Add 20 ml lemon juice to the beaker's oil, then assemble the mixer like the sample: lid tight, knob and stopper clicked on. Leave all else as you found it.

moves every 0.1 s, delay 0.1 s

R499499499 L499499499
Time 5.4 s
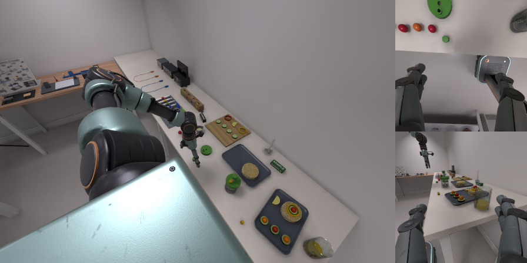C547 R615688224477507597597498524126t500425646i512574647m488574647e582620174 L491670367500600500555500417126t500575645i512426647m488426647e431562352 E557547

E490502
E465506
L499498499 E432512
E401517
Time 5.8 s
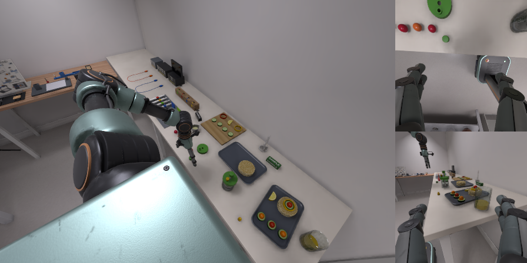C548 R615688237466507594594498534126t500425646i512574647m488574647e588620184 L477669365500600500564500423126t500575645i512426647m488426647e418562343 E550548

E386519
E390519
E414514
hold
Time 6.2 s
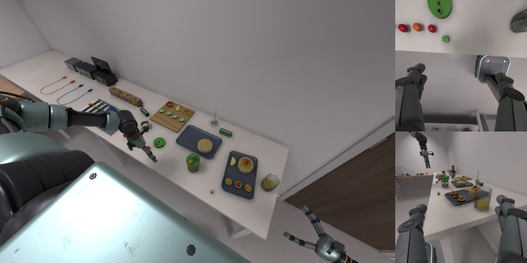C552 R604687282432507573573498568126t500425646i512574647m488574647e599619222 L426668346500600500589500454126t500575645i512426647m488426647e381561303 E527552

hold
hold
hold
hold
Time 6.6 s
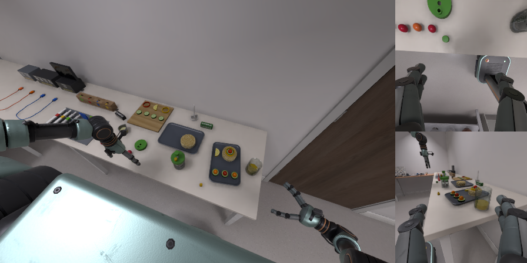C553 R597686295423507564564498577126t500425646i512574647m488574647e600619235 L412668336500600500594500466126t500575645i512426647m488426647e373560287 E520553

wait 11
L500499499
L498499503502499500500
L495498512505497500500
L491497523508496500500
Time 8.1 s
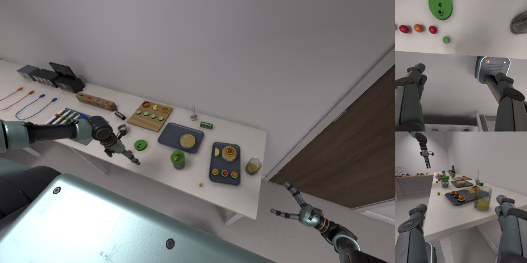C553 R597686295423507564564498577126t500425646i512574647m488574647e600619234 L412668338500600503594501467126t500575645i512426647m488426647e373561287 E520553

L488496533512494500500
L484496541515491500500
L481495547517489500500
L480495550518487500500
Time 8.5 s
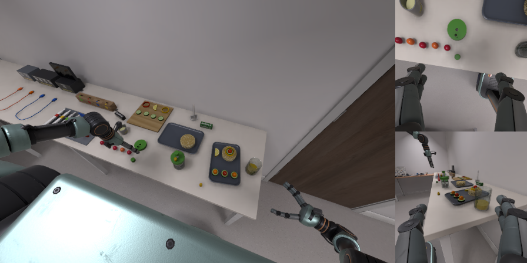C553 R597686295423507564564498577126t500425646i512574647m488574647e600619234 L406666352499598518597505477126t500575645i512426647m488426647e372566284 E520553

L479494550518487500500
L480496548518486500500
L484498546517485500500
L489501543516485499500
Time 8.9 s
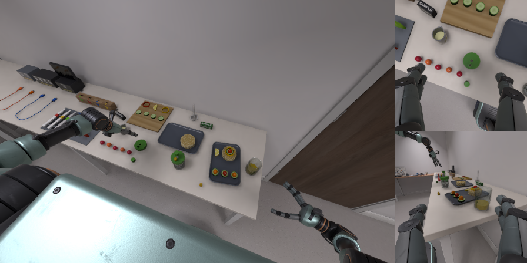C553 R597686295423507564564498577126t500425646i512574647m488574647e600619234 L397665376493590543600507500126t500575645i512426647m488426647e378587279 E520553

L494502538514486499500
L499504534512488499500
L505504530510489499500
L509504525508491498500
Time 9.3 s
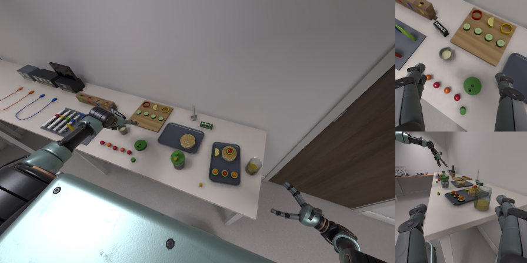C553 R597686295423507564564498577126t500425646i512574647m488574647e600619234 L396666391486582555598504519126t500575645i512426647m488426647e390603282 E520553

L511503520506493498500
L510502515504495499500
L508501509
L505500504502499500500
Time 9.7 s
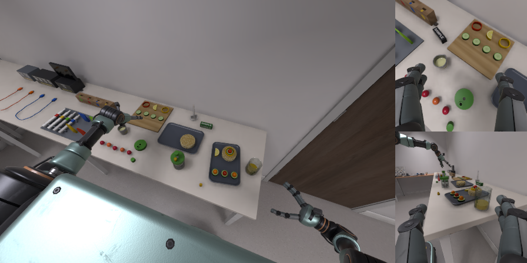C553 R597686295423507564564498577126t500425646i512574647m488574647e600619234 L400668398484579559597501526126t500575645i512426647m488426647e397608285 E520553

hold
hold
hold
hold
